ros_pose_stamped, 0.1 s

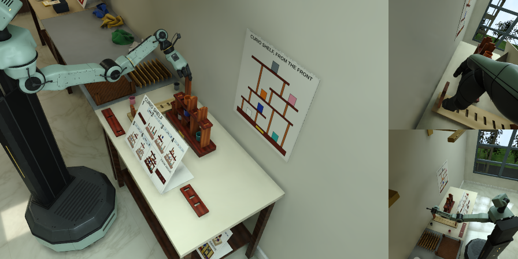R 546 654 987, 20 28 -94, 81 -59 0, 51, tips 19 8 149, 19 104 150, 8 52 89, -13 49 80. Base. Camera 1157 -763 2111, -25 65 -72, 92 39 4
pose: {position: {x: 0.5457, y: 0.6539, z: 0.9873}, orientation: {x: -0.879, y: -0.445, z: -0.155, w: 0.079}}
gripper: {position: 0.0515}
thumb: {thumb_x: 0.0190, thumb_y: 0.0079, thumb_z: 0.1485}
index: {index_x: 0.0193, index_y: 0.1045, index_z: 0.1500}
middle: {middle_x: 0.0082, middle_y: 0.0524, middle_z: 0.0891}
ring: {ring_x: -0.0134, ring_y: 0.0488, ring_z: 0.0796}
base: {forward: 0.0000, left: 0.0000, turn_left: 0.000}

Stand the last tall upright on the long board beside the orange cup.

pose: {position: {x: 0.5458, y: 0.6542, z: 0.9850}, orientation: {x: -0.879, y: -0.445, z: -0.155, w: 0.079}}
gripper: {position: 0.0513}
index: {index_x: 0.0193, index_y: 0.1050, index_z: 0.1500}
middle: {middle_x: 0.0082, middle_y: 0.0522, middle_z: 0.0887}
ring: {ring_x: -0.0135, ring_y: 0.0493, ring_z: 0.0789}
